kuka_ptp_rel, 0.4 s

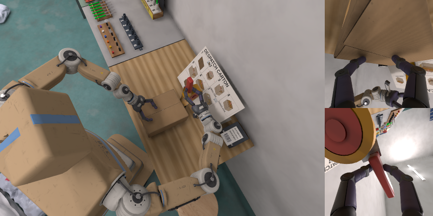R joints 57 42 -75 64 0 42 -8, 587 -183 264, 49 87 -3, -83 47 31, 17, tips 0 -19 145, 0 15 146. L joints 76 13 -107 89 -22 -11 -9, 407 -76 119, 20 -69 -70, 96 28 0, 60, tips 0 39 146, 0 -38 146. Torso joints 534. Base. Camera 130 -288 1133, 31 17 -94, 58 -82 4

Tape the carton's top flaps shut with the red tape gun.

R: PTP_REL {A1 0.42, A2 5.44, A3 0.65, A4 12.81, A5 1.26, A6 -7.50, A7 -0.04}
R: GRIP(3.0)
R: SET_index({index_x 0.0, index_y -0.1, index_z 1.0})
L: GRIP(58.8)
L: SET_index({index_x 0.0, index_y 1.1, index_z -0.1})
